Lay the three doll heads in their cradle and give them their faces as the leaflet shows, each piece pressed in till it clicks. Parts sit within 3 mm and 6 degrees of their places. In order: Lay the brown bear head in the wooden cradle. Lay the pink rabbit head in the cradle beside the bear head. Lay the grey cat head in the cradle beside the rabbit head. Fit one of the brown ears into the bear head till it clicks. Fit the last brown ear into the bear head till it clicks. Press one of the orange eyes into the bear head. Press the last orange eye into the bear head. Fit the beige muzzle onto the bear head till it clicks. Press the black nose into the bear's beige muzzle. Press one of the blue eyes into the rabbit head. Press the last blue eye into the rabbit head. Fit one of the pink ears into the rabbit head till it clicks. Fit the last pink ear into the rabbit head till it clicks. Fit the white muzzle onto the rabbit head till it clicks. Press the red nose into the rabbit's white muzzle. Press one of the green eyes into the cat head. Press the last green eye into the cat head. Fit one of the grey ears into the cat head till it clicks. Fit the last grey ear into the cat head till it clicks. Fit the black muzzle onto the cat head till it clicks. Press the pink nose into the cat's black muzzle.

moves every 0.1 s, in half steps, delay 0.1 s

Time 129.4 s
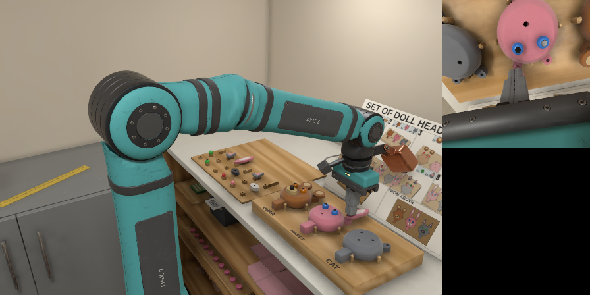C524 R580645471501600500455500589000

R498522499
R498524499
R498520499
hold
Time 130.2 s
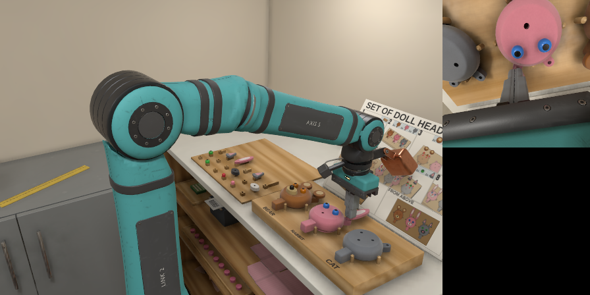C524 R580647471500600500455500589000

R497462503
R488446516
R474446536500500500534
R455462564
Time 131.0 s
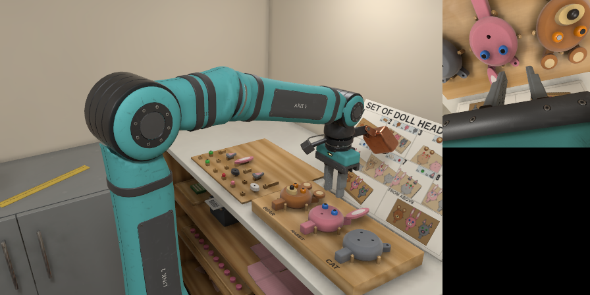C524 R569638489500600499455501589034

R428498607
R428500607
R428502607502498501500
R430508609
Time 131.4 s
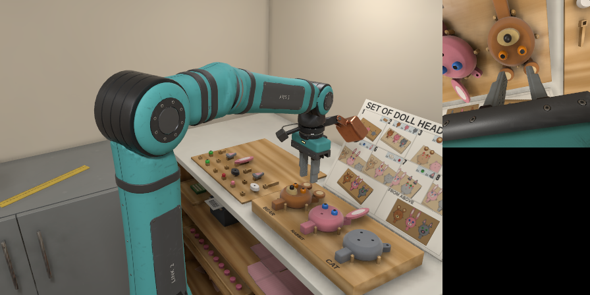C524 R556638508500600499455501589034

R428514607
R430520606
R430520606
R431520607
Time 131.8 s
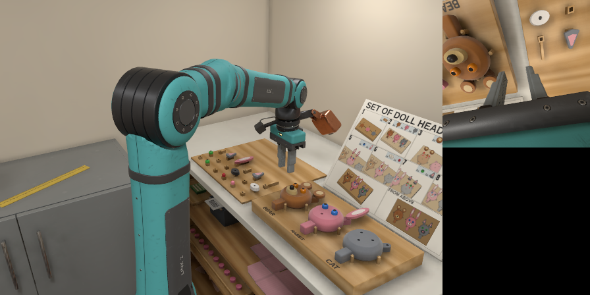C524 R544641528500600499454501589034

R430522606
R430522606
R431522604
R431520607
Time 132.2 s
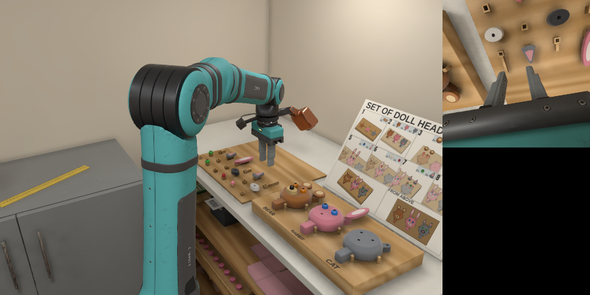C524 R531645548500600499454501589034

R433522606
R434522601502498501500
R439520592
R453520570
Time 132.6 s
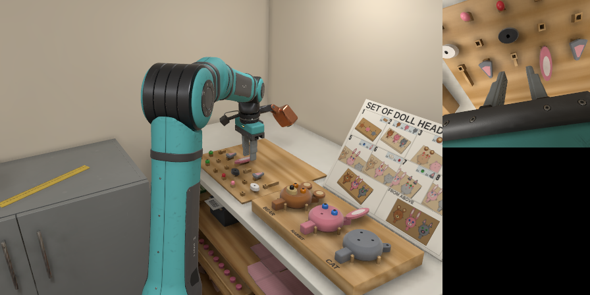C524 R519649567500600499453501588034

R471520543
R486514519
hold
hold
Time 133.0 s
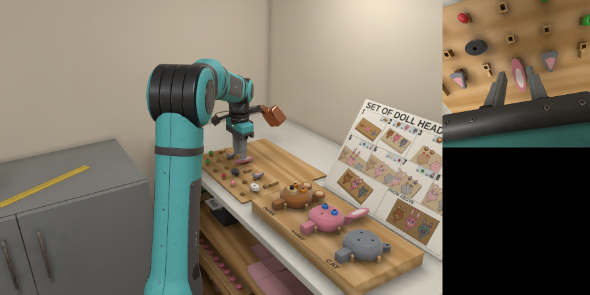C524 R514653575500600500453500588034

hold
R500506497
R500516497
R500524497
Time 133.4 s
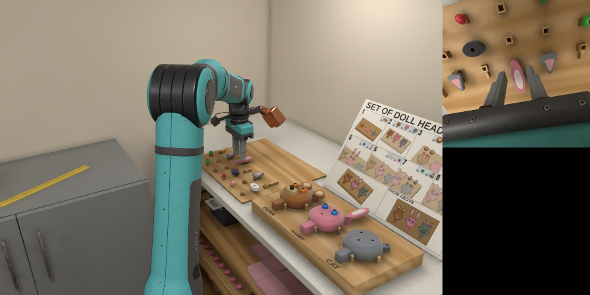C524 R514654575500600500453500588034

R498524499
R498516499
hold
hold
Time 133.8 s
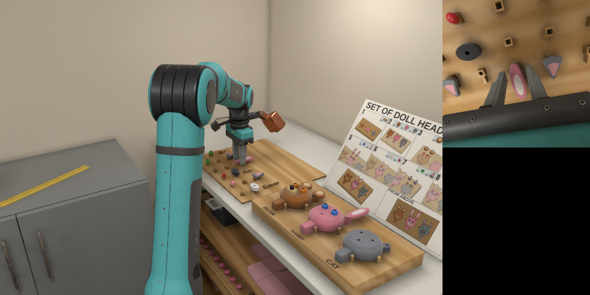C524 R514658575500600500453500588034

hold
R500498497501500498493
hold
R498496499500500500493
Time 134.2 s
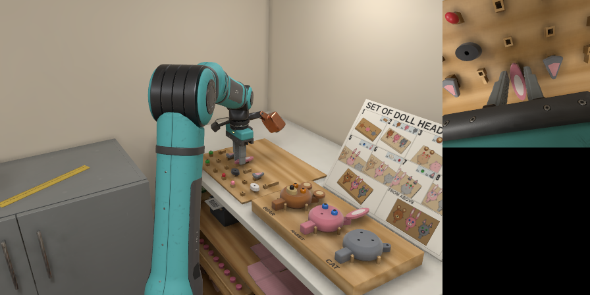C524 R514658575500600500453500588027

R498496499
R498498499500500500493
hold
R498496499
R498486499
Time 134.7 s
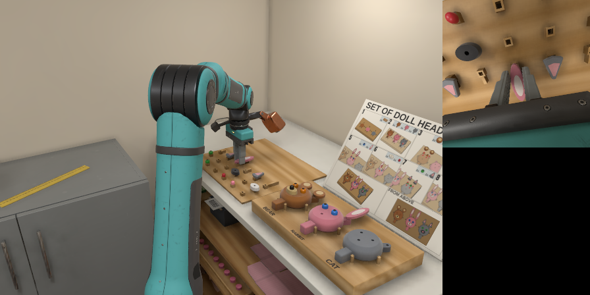C524 R514658575500600500453500588022

R498474499
R498460499
R501452493
R515452473
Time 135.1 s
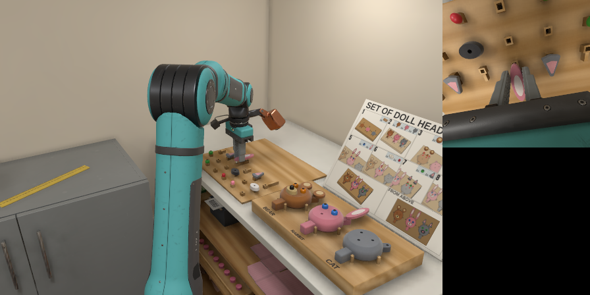C524 R514654575500600500453500588022

R532458451
R550466424
R561474408
R566478399
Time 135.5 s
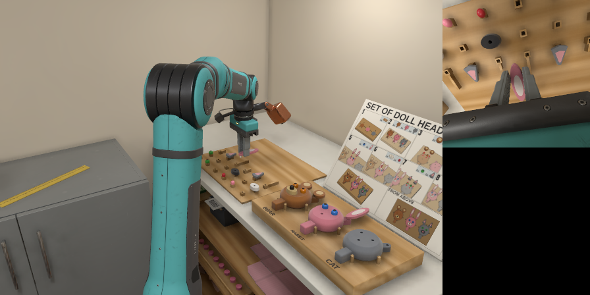C524 R521647566500600500453499588022

R568480397
R569480396
R569478396
R569478396
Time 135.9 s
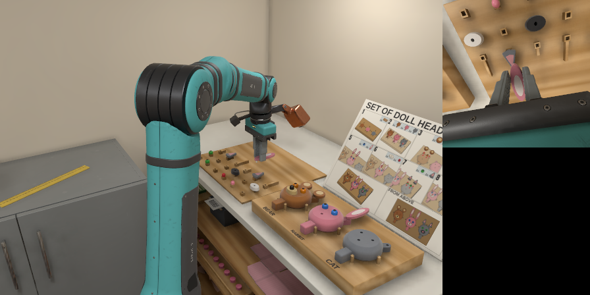C524 R533644547499600501453499588022

R569480396
R569480396
R569480396
R569480396
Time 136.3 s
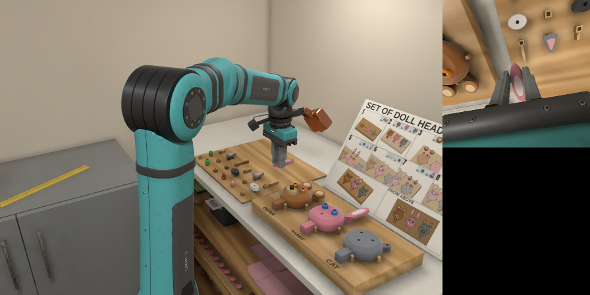C524 R546641528499600501453499588022

R569482396
R569488396
R569492396
R570498394
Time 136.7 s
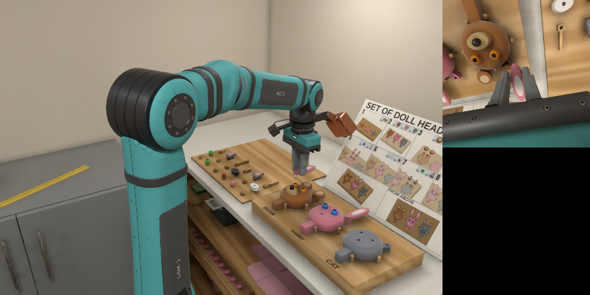C524 R558638510499600501453499588022

R569504396
R568508400
R561516410
R545522433
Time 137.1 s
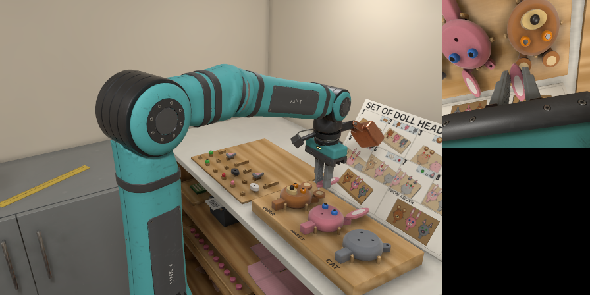C524 R570639492499600501453499588022

R525522458
R511514481
hold
hold
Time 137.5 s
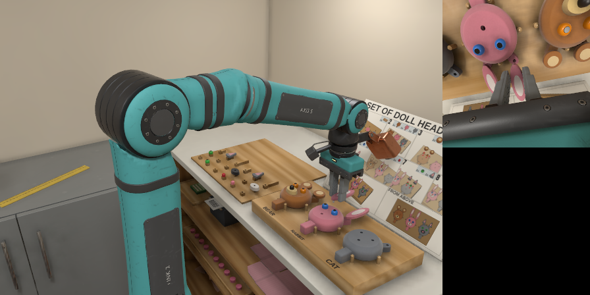C524 R575643485500600500453500588022

hold
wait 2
R497508500500496500500
R494518500500492500500
R494524500
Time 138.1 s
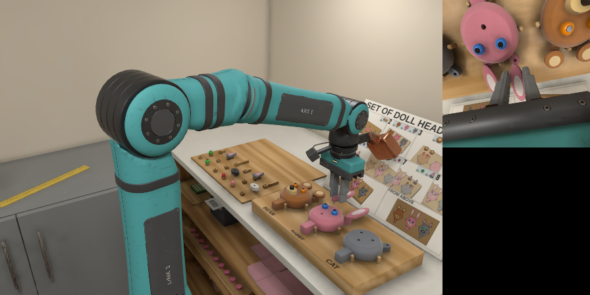C524 R575644485500600500452500588022

R496522499
R498516499
R498512499
R500506497
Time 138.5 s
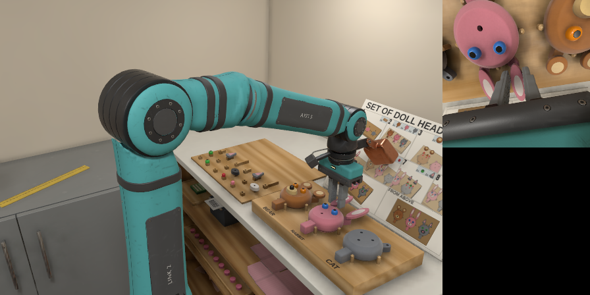C524 R575648485500600500450500587022

hold
hold
hold
R498498499500498500510
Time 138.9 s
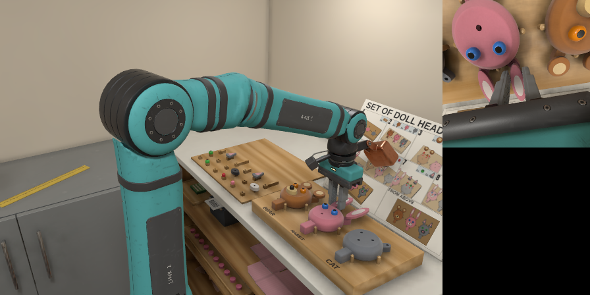C524 R575649485500600500450500587022

R498498499500498500507
hold
hold
hold
hold
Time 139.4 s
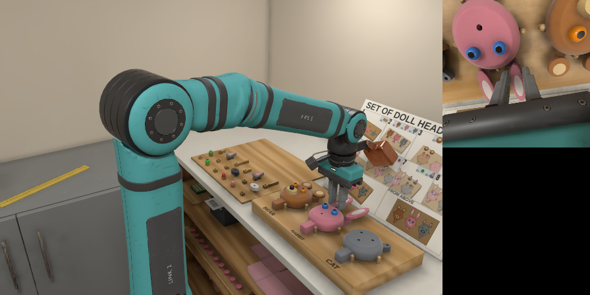C524 R575649485500600500449500586029

R498496499
R498482499
R497470497
R491474495
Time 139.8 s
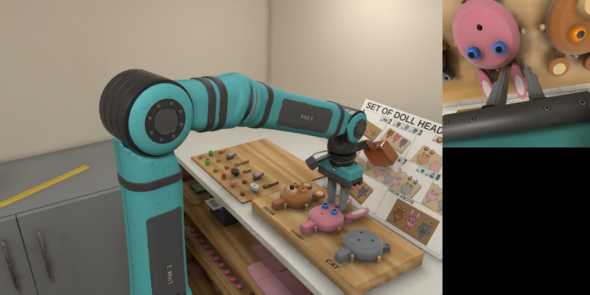C524 R575647485500600500449500586029

R484488494
hold
R491498498
hold
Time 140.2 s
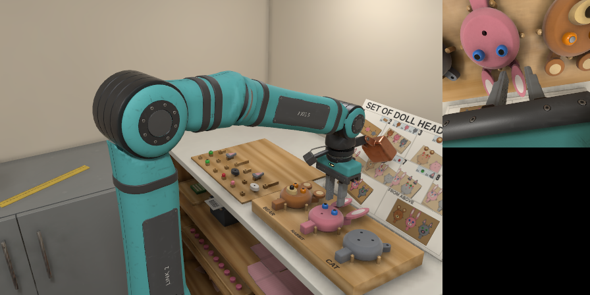C524 R573645484500600500449500586029

R498498499500500500493
hold
R498498499500500500493
hold
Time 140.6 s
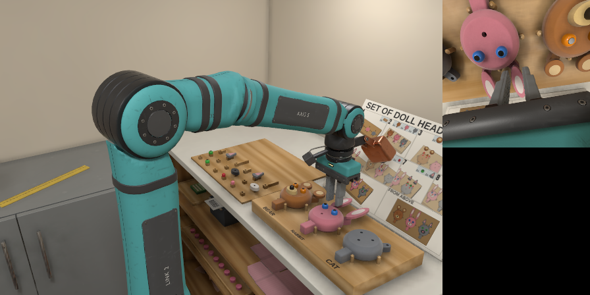C524 R573645484500600500449500586015

R498498499500500500494
hold
R498498499500500500497
hold
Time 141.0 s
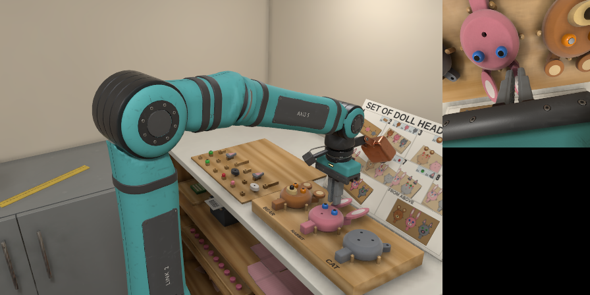C524 R573645484500600500449500586000

R498498499
R498508499
R500518497
R498524499
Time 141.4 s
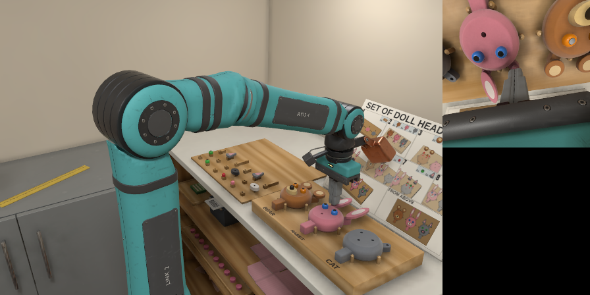C524 R573647484500600500449500586000

R498522499
R498520499
hold
hold
R498508499
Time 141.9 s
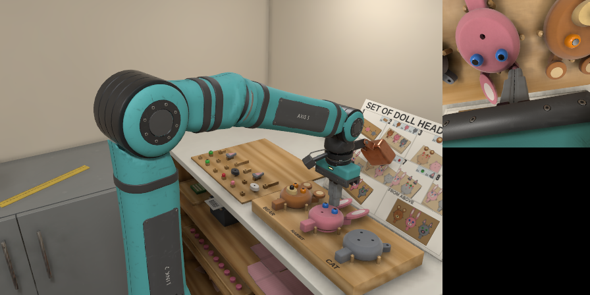C524 R573648484500600500449500586000

R497498497
R497480497
R496462499
R487446509501502498500
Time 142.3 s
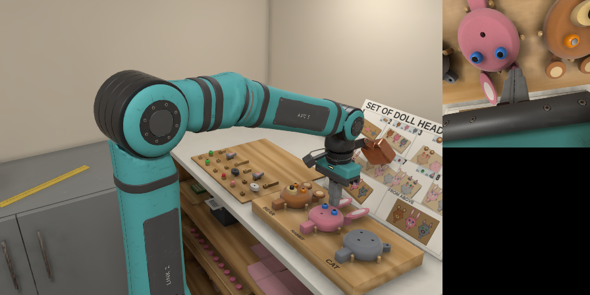C524 R573645484500600500449500586000

R471442525501502498540
R447452546501502498540
R427466564500502500540
R413482576500502500523
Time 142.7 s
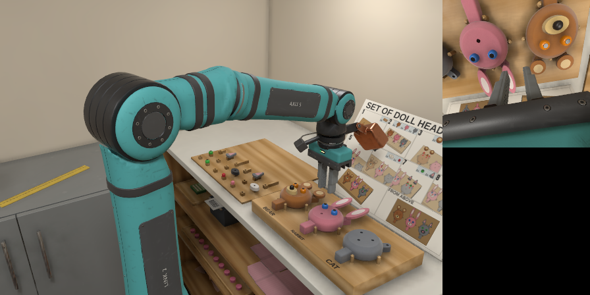C524 R565637491501600500451500587043

R409490580
R408496579
R408502579502502501500
R411518576
